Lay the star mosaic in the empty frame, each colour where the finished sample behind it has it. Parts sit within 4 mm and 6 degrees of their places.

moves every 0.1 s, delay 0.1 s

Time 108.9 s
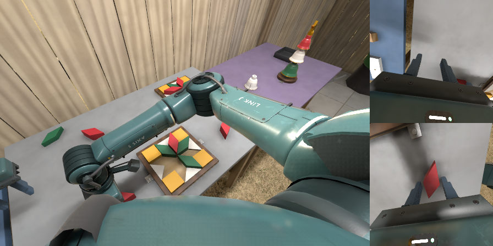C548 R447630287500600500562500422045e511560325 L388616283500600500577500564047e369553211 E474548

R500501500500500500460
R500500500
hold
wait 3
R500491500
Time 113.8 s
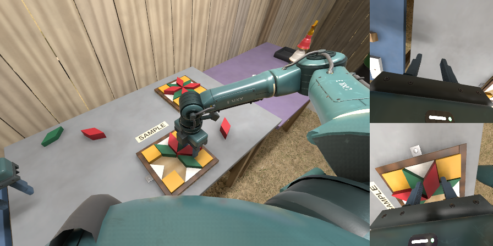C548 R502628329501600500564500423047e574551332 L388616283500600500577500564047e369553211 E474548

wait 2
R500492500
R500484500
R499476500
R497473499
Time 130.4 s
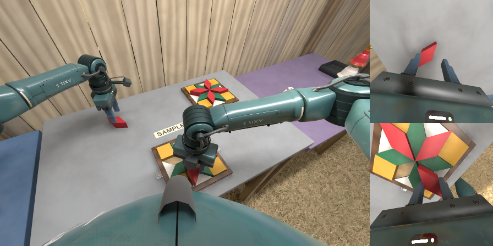C548 R504621307500600501595501469037e579552310 L427621365501600499507499400053e400555296 E498548

R501500500 L498509502
hold
hold
hold
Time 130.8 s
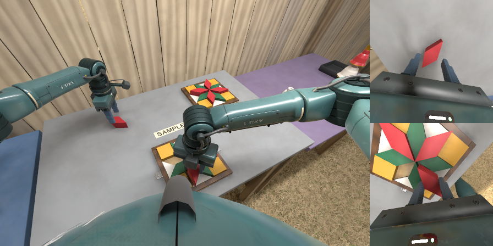C548 R504621308499600501595501469037e579552310 L425625367500600499505499400053e401556297 E498548

hold
R499500501 L500501500
R498501502 L500503500
R497502503 L500505500
R497502503 L500505500
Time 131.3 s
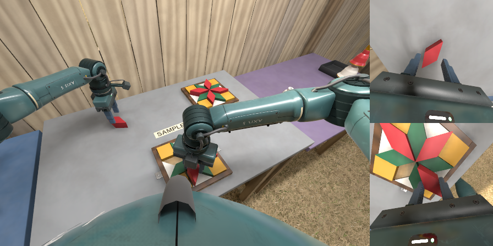C548 R504621308500600501595501469037e579552310 L425625367500600500505500400053e402556297 E498548

R497501503 L500505500
R498501503501500499500 L500505501
R499503502 L500505501
R499504501500500500500 L500505500
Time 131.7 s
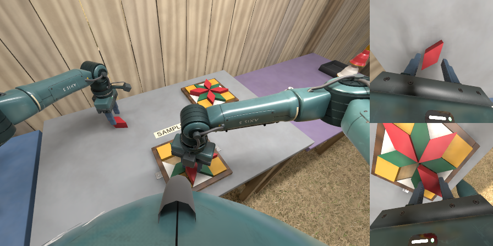C548 R503622309500600501595500469037e577553310 L425628367500600500505500400053e402557297 E498548

R500505500 L500505500
R500505500 L500505500
R500505500 L500504500
R499505500 L500504500
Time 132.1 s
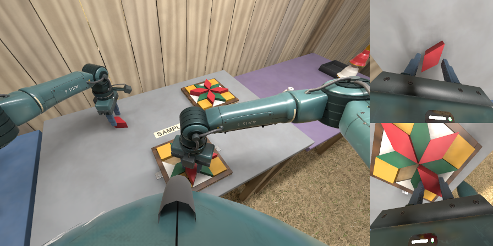C548 R503624310500600501595500469037e577554310 L425630367500600500505500400053e403558297 E498548

R499506501 L500504500501500500460
R499506501 L500503500501500500460
R500505500 L500502500500500500460
R501505499 L500501500500500500460
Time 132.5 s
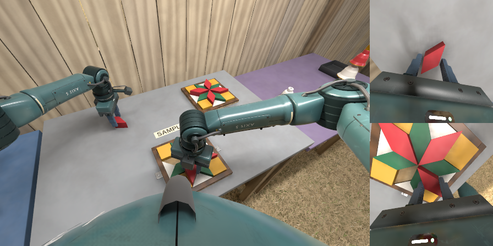C548 R502626310500600501595500469037e576555310 L425631367500600500505500400042e403559297 E498548

R501504500 L500500500500500500490
R501503500 L500500500500500500490
R500501500500500500510 L500500500500500500490
hold
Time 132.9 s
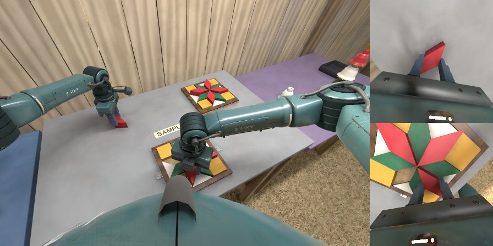C548 R503628310500600501595500469037e576556310 L425631367500600500505500400037e403559297 E498548

hold
hold
hold
hold
R500491500e501490502 L500491500
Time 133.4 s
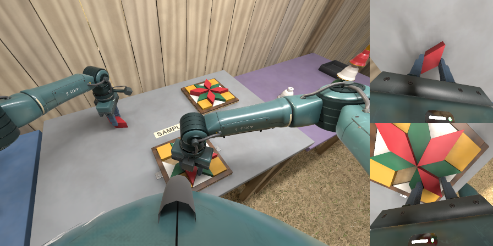C548 R503628310500600501595500469047e576556310 L425631367500600500505500400037e403559297 E498548

R503481499e503485502 L502481498500499500500
R514475498e515484498 L509472493500497500500
R528474496e529485492 L518468486499495500500
R544481495499500500500 L532473477499493500500
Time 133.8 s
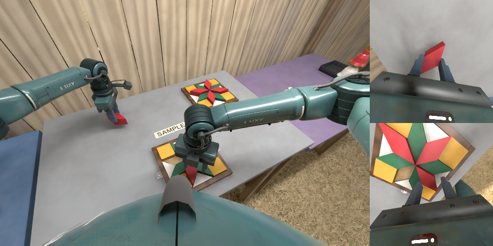C548 R507620309500600502595500469047e580551310 L428623365500600500508500400037e401556296 E498548

R556490493 L543483470500492500500
R561496492499500500500 L548493466500491500500
R560499492 L549498464499491499500
R554500493 L550501464499491499500
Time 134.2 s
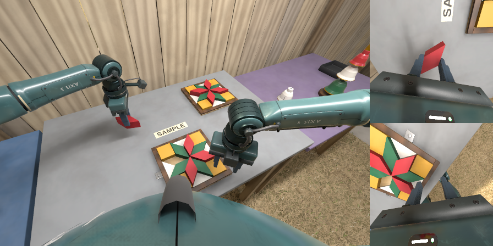C548 R532616306500600501595500469047e602546299 L446616352500600500521500402037e397554295 E498548

R545500494499500500500 L549501464499490500500
R532501496 L549501465500490500500e516503509
R520501498 L549501465500491500500
R510500499 L547501466500491499500
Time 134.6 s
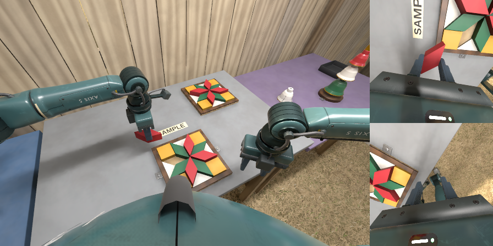C548 R549616304500600500595500469047e619544282 L468616336500600500534500406037e402556298 E498548

L545503468499491499500
L537505474499494500500
L527508481500497500500
L515511489
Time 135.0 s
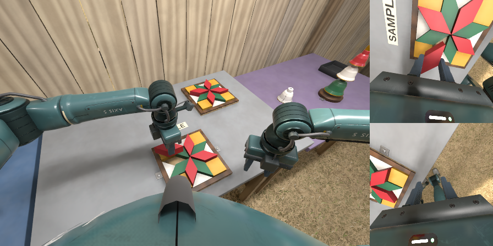C548 R551616304500600500595500469047e620544279 L487618323500600499544499410037e413560302 E498548

L505512496
L501509500
L500504500
L500501500
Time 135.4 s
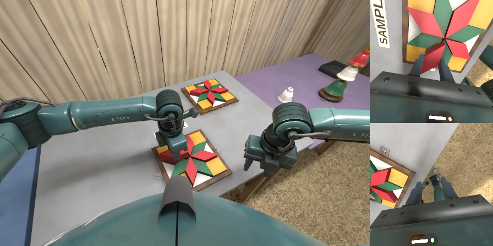C548 R551616304500600500595500469047e620544279 L489622321501600499545499411037e416562302 E498548

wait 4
L501501500500499500500
L502502501
L503504501
L502505500
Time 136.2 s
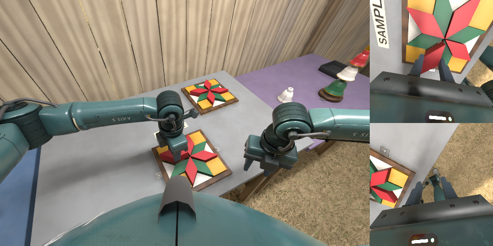C548 R551616304500600500595500469047e620544279 L490623321501600499546499411037e417563302 E498548

L500505500
L500505500
L501506500
L502505500
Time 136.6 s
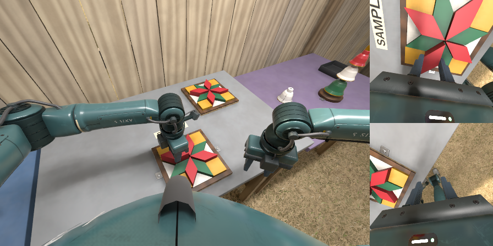C548 R551616304500600500595500469047e620544279 L490625321501600500546499411037e417564302 E498548

L501505501
L500505501
L500505500
L500505499
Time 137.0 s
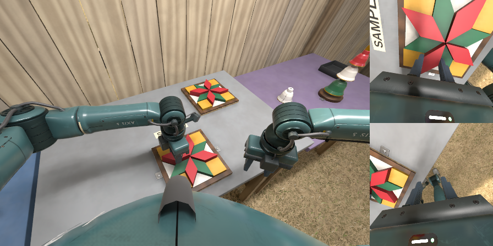C548 R551616304500600500595500469047e620544279 L491627321501600499546499411037e418565302 E498548

L500505499
L500503500
L500501500500500500510
hold
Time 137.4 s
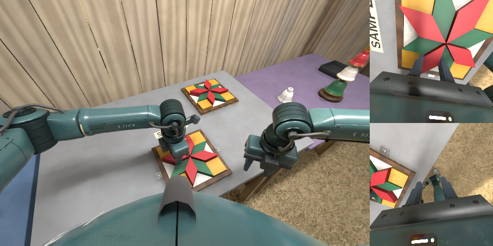C548 R551616304500600500595500469047e620544279 L491629321501600500546499411037e418566301 E498548

hold
hold
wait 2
L500493500
L498484500
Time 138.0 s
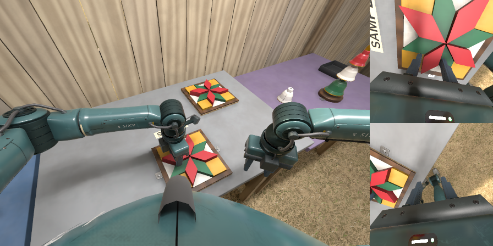C548 R551616304500600500595500469047e620544279 L491629321501600500545499411047e418566301 E498548

L492478497
L484475493
L471479487
L458486481
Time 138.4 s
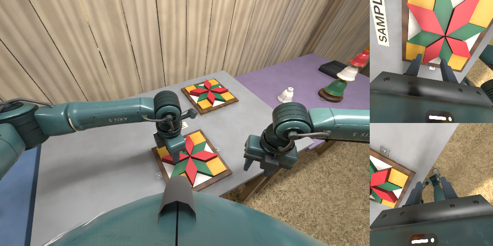C548 R551616304500600500595500469047e620544279 L487620320501600500546499411047e414562301 E498548

L452494478
L453499479500500501500
L459500482
L466500485
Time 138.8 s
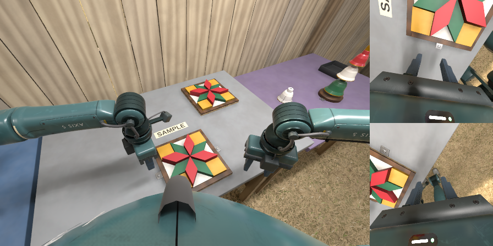C548 R551616304500600500595500469047e620544279 L467617311500600500546500411047e395559291 E498548

L476501489
L486501493
L494500497
hold
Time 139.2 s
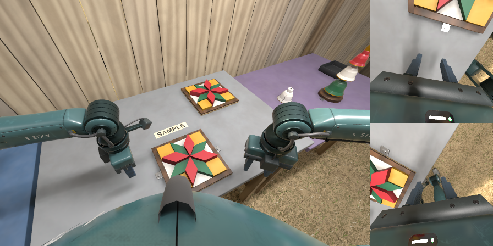C548 R551616304500600500595500469047e620544279 L456617306500600500546500411047e385557283 E498548

L500500500
hold
hold
hold
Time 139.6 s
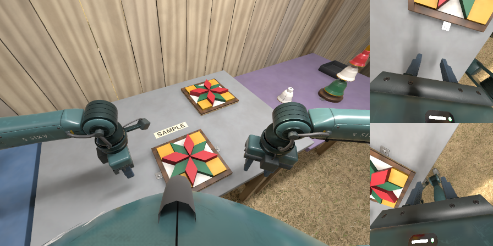C548 R551616304500600500595500469047e620544279 L456617305500600500546500411047e384557282 E498548

hold
hold
hold
hold
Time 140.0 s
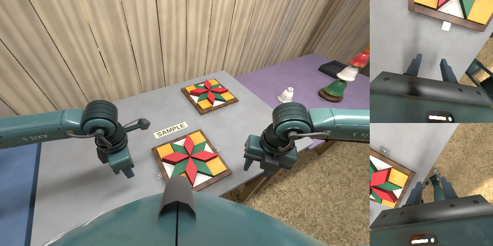C548 R551616304500600500595500469047e620544279 L456617305500600500546500411047e384557282 E498548

done
